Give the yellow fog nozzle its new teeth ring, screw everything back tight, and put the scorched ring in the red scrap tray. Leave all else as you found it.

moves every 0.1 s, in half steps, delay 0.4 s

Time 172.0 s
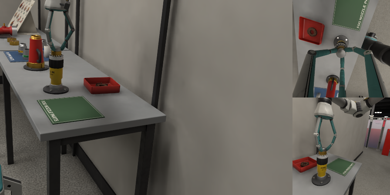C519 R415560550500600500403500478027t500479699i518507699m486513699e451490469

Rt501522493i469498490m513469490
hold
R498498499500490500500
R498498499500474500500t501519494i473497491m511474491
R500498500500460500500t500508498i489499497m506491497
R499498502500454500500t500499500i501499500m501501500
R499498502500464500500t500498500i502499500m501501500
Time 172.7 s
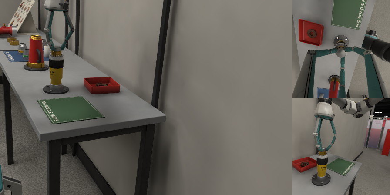C519 R415560550500600500402500481027t500479699i519507699m487514699e451491469

R496498502500478500500t500498500i503498500m500501500
Rt500498500i503499500m499501500
Rt500496500i504501500m496502500
Rt500490500i509506500m489504500
Ri507506500m489503500
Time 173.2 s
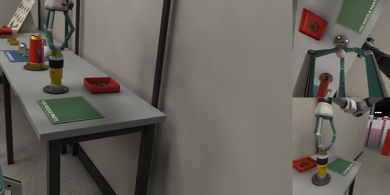C519 R415560550500600500410500456031t500477699i520510699m485514700e452489469

R497496500t500500501i500503500m496498500
R497482500t500498501i502503501m496500500
R497462500t500492500i506505500m492503500
R500434497t500485500i512508500m487507500
R502410488t500483500i514509500m485508500
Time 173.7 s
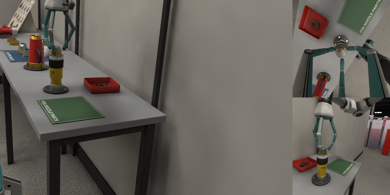C519 R415560550500600500411500454052t500467699i529515699m474518700e452489469

R509406468t500484500i515509500m485508500
R516414443
R521432429
R521446429
R516460443
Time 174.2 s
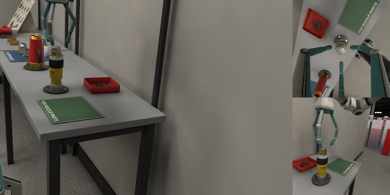C519 R416551549500600500411500454077t500454700i538523700m462523700e453485469

R512472458m499500500
R505482475
hold
hold
hold
